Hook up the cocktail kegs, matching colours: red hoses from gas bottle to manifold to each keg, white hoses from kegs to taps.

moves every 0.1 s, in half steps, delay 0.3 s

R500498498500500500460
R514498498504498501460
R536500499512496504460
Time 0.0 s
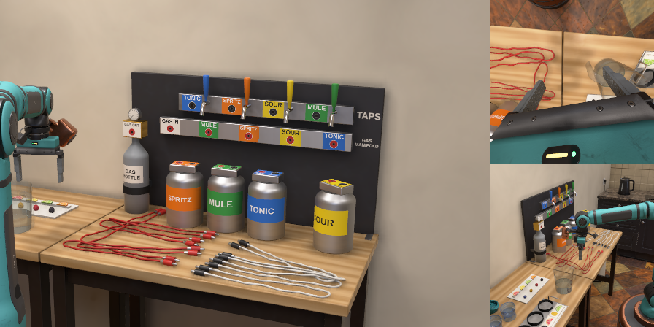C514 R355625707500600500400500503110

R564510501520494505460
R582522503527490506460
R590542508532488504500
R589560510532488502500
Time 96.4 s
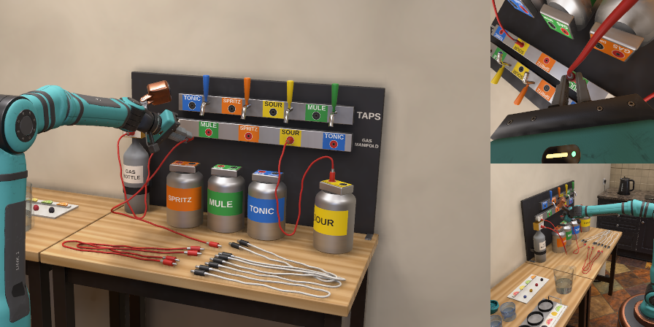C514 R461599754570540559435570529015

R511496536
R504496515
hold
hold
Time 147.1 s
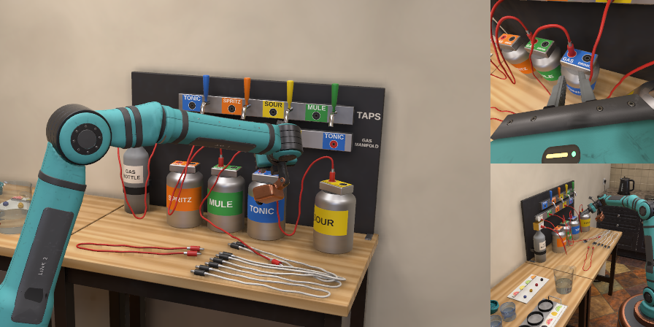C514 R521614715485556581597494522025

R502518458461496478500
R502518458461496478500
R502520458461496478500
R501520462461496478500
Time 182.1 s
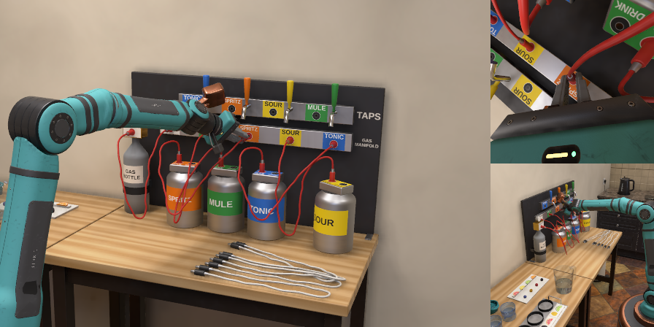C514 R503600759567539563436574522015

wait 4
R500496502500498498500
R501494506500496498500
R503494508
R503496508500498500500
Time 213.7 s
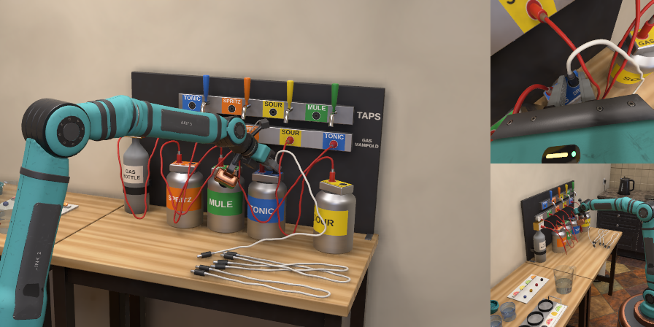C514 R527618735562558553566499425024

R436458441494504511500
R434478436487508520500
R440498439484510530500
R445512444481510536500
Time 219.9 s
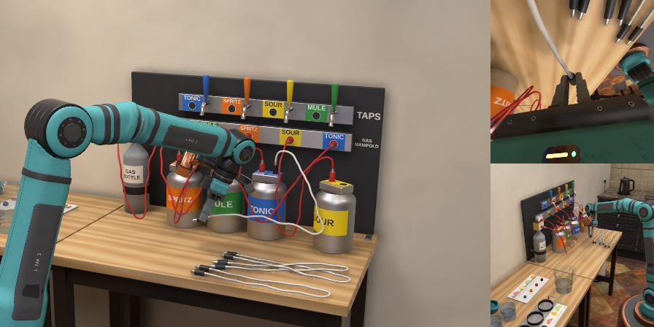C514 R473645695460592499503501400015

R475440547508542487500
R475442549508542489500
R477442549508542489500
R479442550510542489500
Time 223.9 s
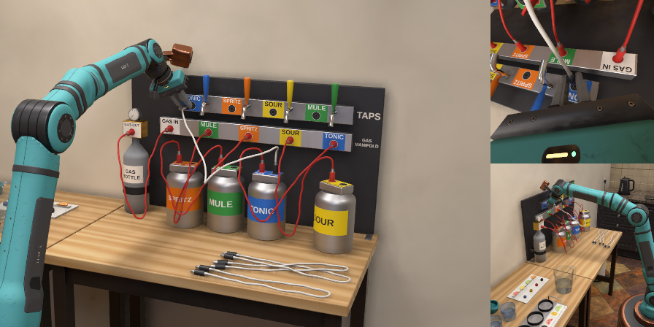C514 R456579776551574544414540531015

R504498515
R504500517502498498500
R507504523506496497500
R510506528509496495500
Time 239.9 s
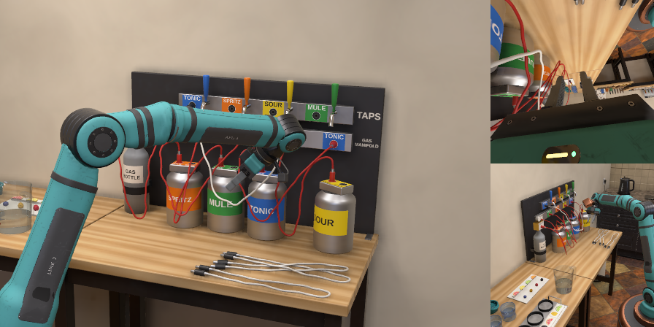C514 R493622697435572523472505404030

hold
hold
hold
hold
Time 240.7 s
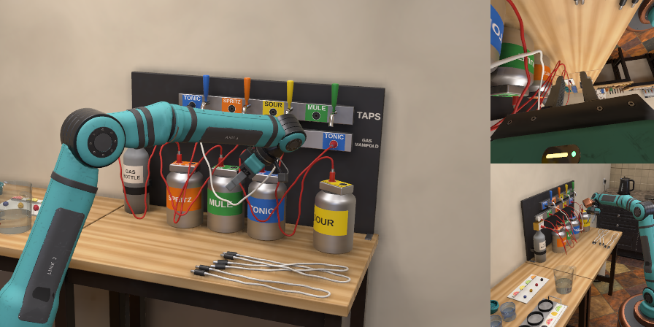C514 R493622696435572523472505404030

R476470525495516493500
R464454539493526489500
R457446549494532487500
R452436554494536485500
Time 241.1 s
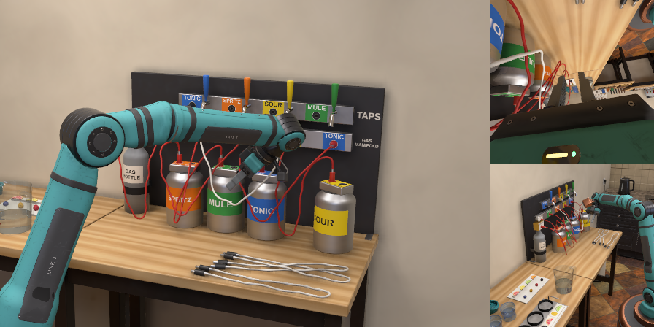C514 R493621698436573524469505405024

R450432558494538485500
R447430559494540485500
R447430559494540485500
R447428559496542483500
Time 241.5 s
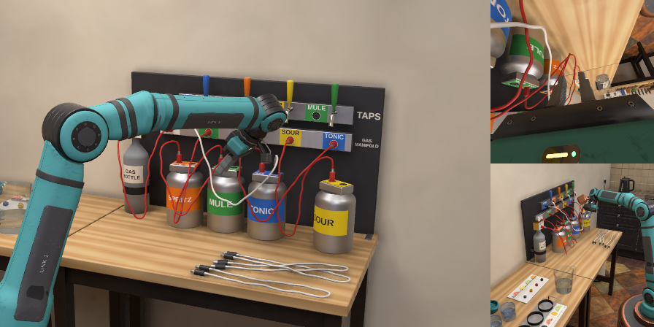C514 R485611707448579532452503412024

R447430559496542483500
R447430559498542486500
R447432559498540486500
R449430560500540486500
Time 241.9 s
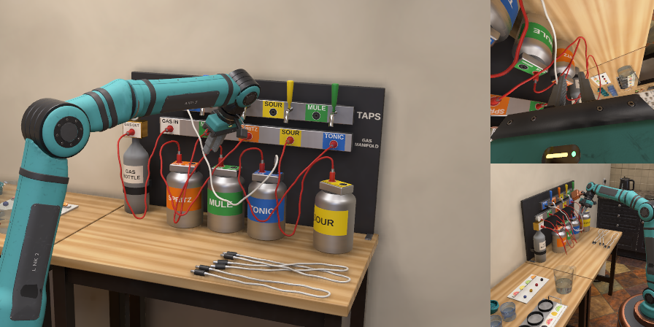C514 R476599718465585539432505427024

R448432557500540486500
R448432557502542486500
R448434557504542486500
R450436558504542484500
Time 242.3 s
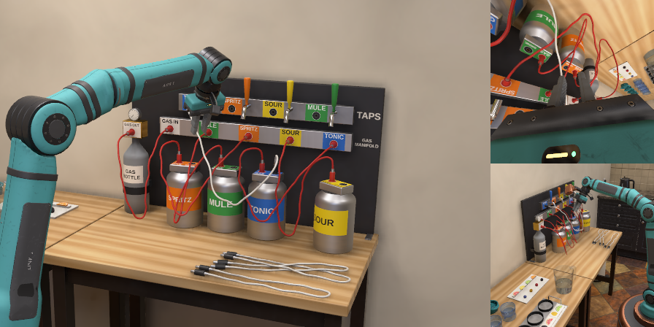C514 R467588729483588544416511447024

R452440558506540485500
R454442558506540487500
R456446556508540487500
R458450557508542487500
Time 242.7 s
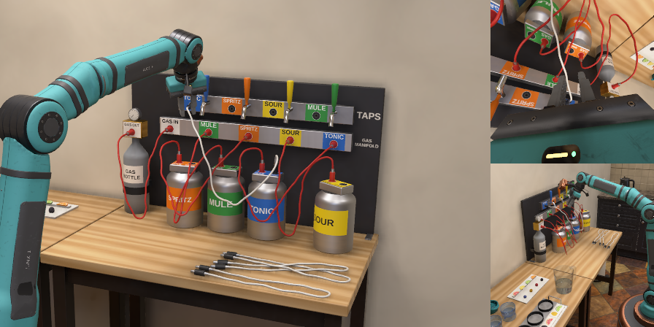C514 R458576740503588547406519471024

R459454559510540485500
R463460562512540486500
R471470565512540486500
R484488570512540486500
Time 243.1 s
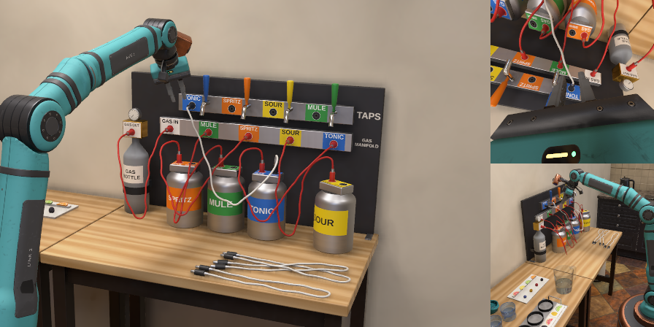C514 R451567751522585547404527496024

R497508576512536486500
R518534573510526489500
R530548563507516493500
R536552543
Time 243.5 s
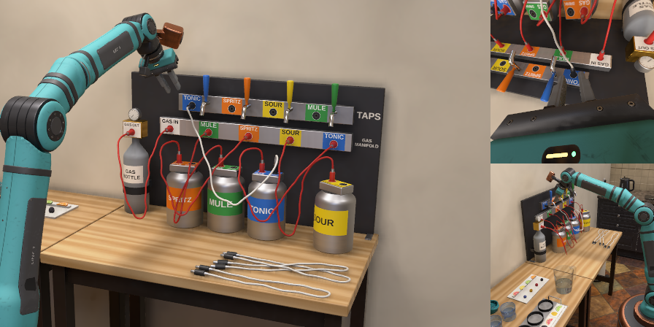C514 R447563763541579545409535522024

R532544529
R520526513
hold
hold
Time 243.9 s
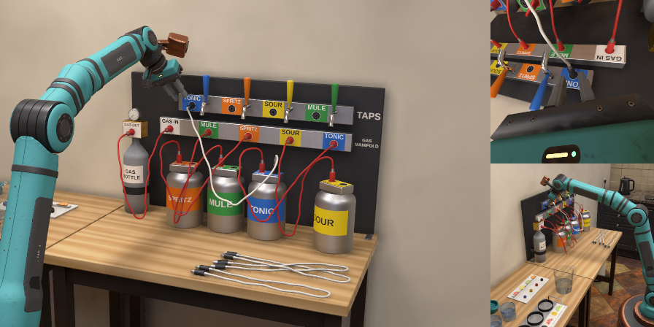C514 R452572774549576543413537532024

hold
hold
hold
R496498497
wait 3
R505506507501498496500
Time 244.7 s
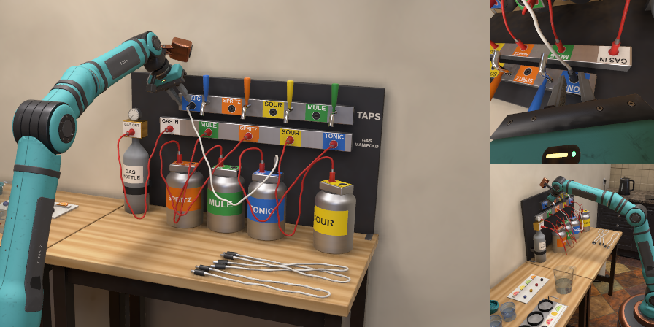C514 R454574776549576543413537532024

R512514516501496494500
R516520518501498494500
R514518514
R509512507
R505506505
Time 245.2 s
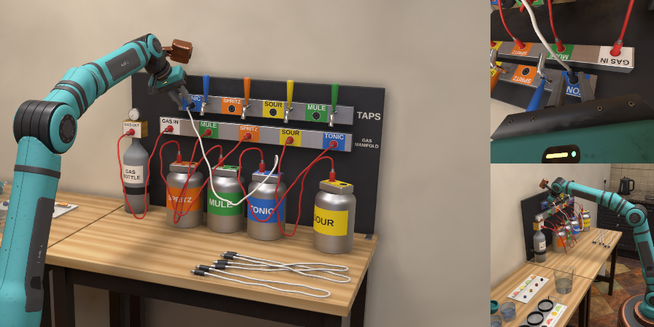C514 R455576778550575544413539531024

hold
hold
hold
hold
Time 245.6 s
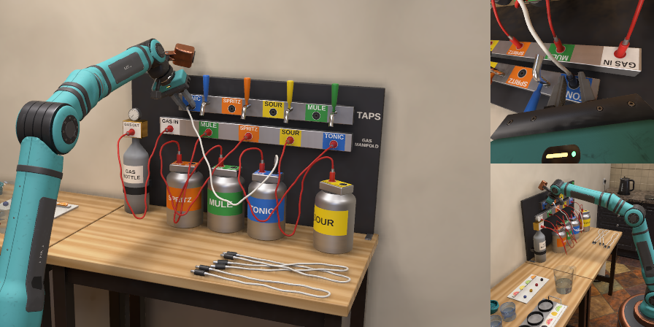C514 R457579780550574544414540531024

hold
R498498498500500500476
hold
hold
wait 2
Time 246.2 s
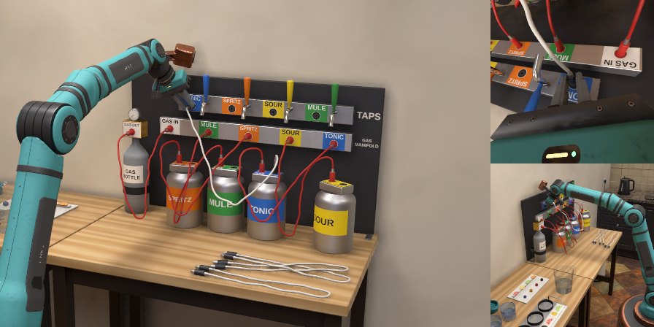C514 R458579780550574544414540531015

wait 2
R500500500502498498500
R503502510505496497500
R505506519508496497500
R507506523508496497500
R509508525
R509506525504498499500
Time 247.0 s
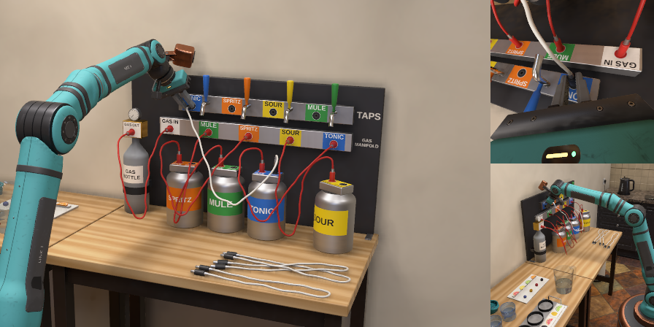C514 R458579780550574545414540531015

R507506525500500500500
R507506523504498499500
hold
R504504513506496499500
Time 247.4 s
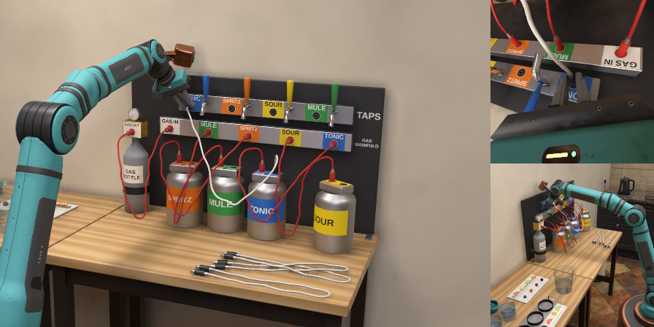C514 R458579780550573545414540531015

R501502506502498500500
R500500502500500500500
R498498498500500500500
R498498498
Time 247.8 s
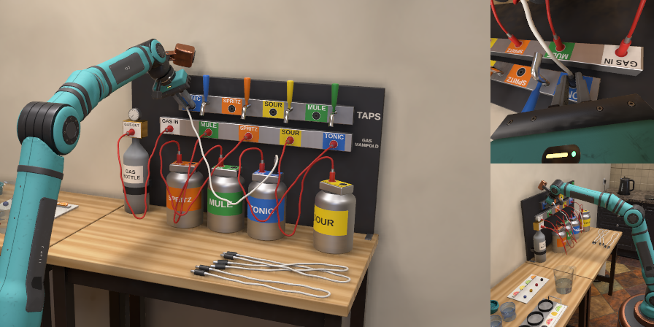C514 R458579780551574545414540531015

hold
hold
R497498495500500502500
R495496493
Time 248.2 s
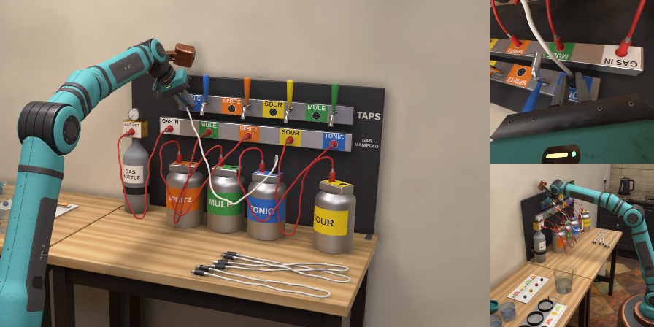C514 R458579780551574544414541531015

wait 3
R497496495500500500500
hold
hold
R497496495
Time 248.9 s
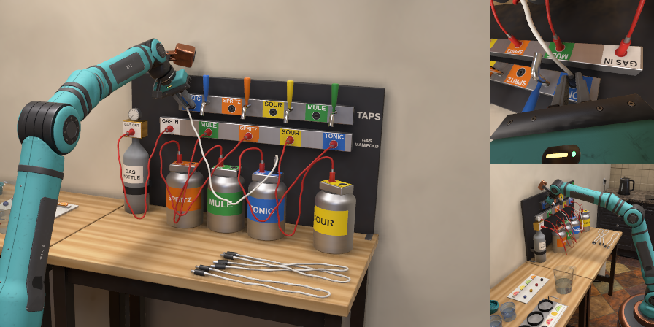C514 R458579780550574545414540531015

R498496498
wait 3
R498496498500500500510
hold
hold
R496498497
R493494495
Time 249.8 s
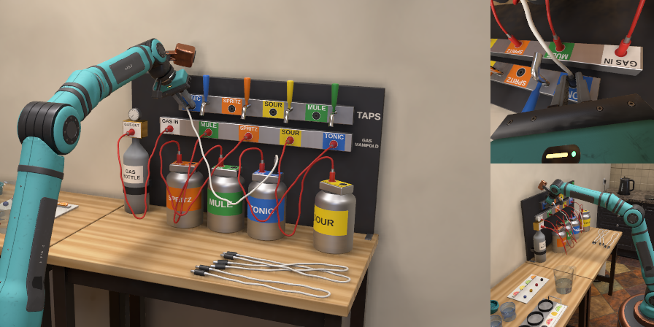C514 R458579780550574544414540531024

R482478483
R470458470498500500500
R458440454498498500500
R458436442495494503500
R474454426493484507500
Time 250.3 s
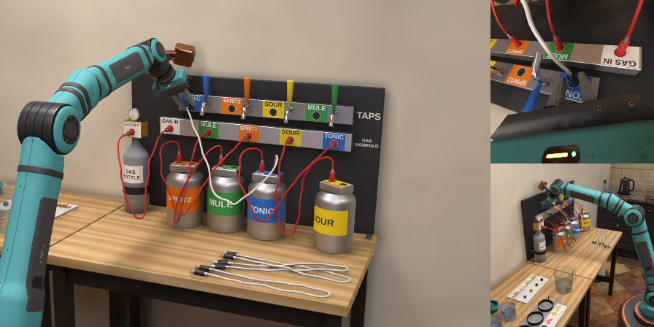C514 R457578780550574544414540531025

R495480417488472512500
R516508413486464514500
R526524417486462516500
R533536422488462514500
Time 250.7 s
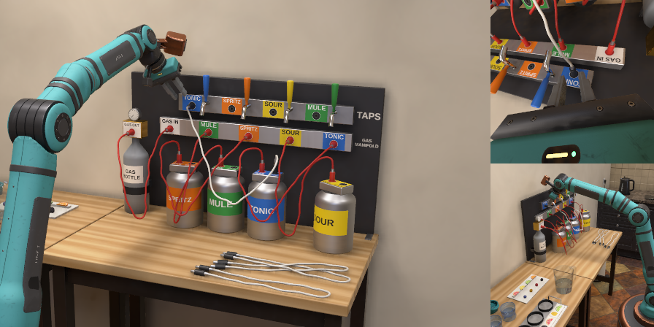C514 R450568770547576544412539526025

R537540422488462514500
R541546425490462515500
R543550425490462515500
R543556425490462515500
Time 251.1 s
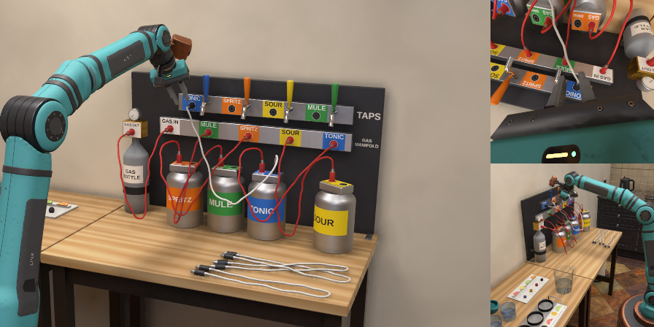C514 R454572755530584546405532502025

R545558423492460515500
R545560423494460515500
R549562424494460515500
R547564426496460514500
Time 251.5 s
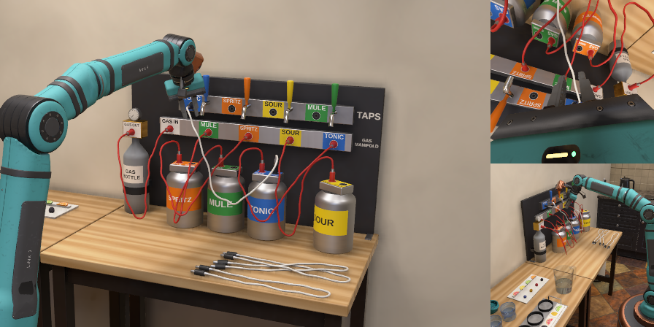C514 R462581742511588546405523478025

R549566426496460514500
R549568426498462514500
R549570424498462516500
R549570426500460516500
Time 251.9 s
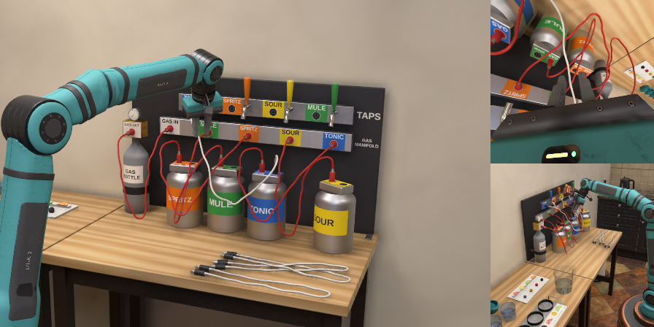C514 R471593729491590543412514454025

R549572426500460516500
R549574426502460514500
R547578426502462514500
R546580428502462516500
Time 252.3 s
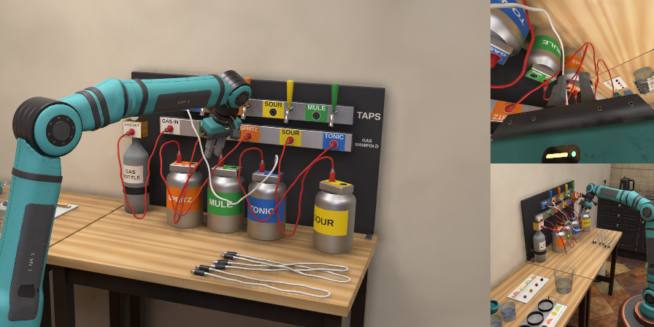C514 R480606715473588538426506433025

R546582432502462516500
R546586434504462517500
R543590437504464515500
R540594443504468515500
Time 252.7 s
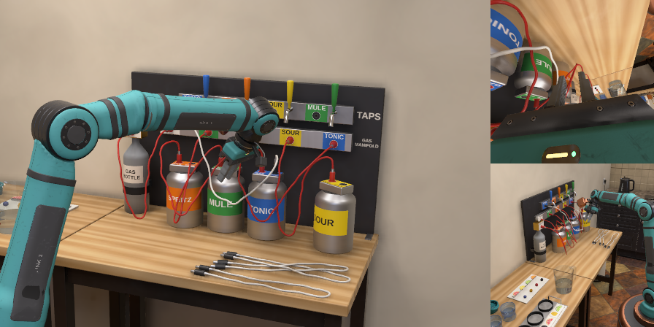C514 R489620702456584531444501417025

R535598450502472512500
R525596463503478510500
R516588474501486506500
R506574487
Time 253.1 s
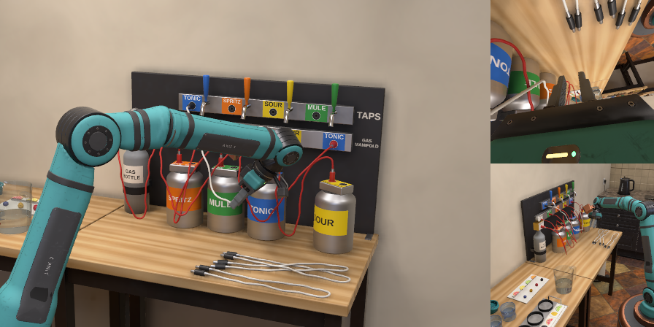C514 R497637691442578522464500407025

R499556494500498500500
R498532500
hold
hold
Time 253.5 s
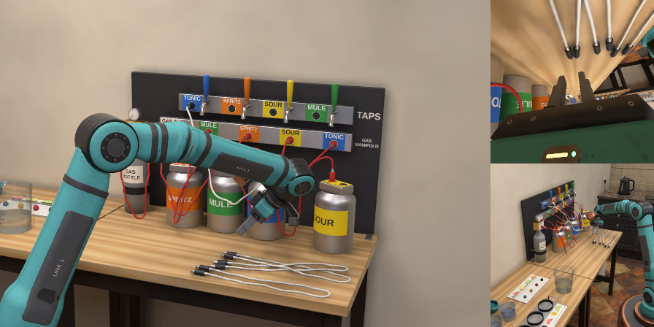C514 R501654686436575517474499404025

R498496498
hold
R498500498
R500514500500500502500
R504528503501498504500
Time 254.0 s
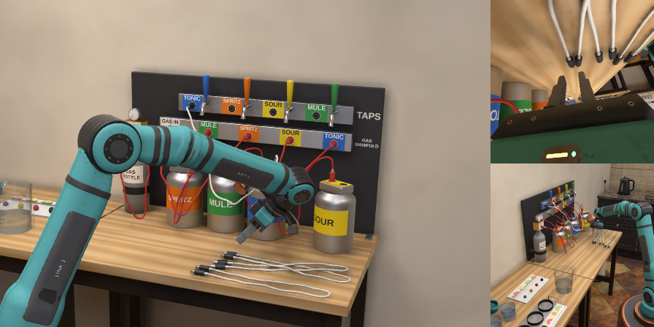C514 R501658686436575517474499403025

R506538503
R506538503501498504500
R502534500
R500530500
